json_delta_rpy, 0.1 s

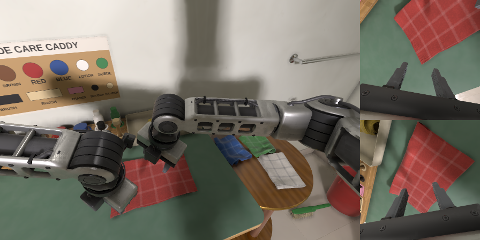R 452 -6 877, 26 17 -95, -59 -75 -30, 54. L 365 106 877, 27 17 -95, -59 -75 -31, 54. Base. Head -10 37. Camera 126 -15 1266, 79 -14 -60, -17 -99 0

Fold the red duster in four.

{"right": {"position": {"x": 5.7, "y": 13.5, "z": -1.3}, "rotation": {"roll": -0.3, "pitch": 0.6, "yaw": 2.2}}, "left": {"position": {"x": 0.8, "y": -0.5, "z": -0.5}, "rotation": {"roll": -0.7, "pitch": 0.5, "yaw": 2.6}}}
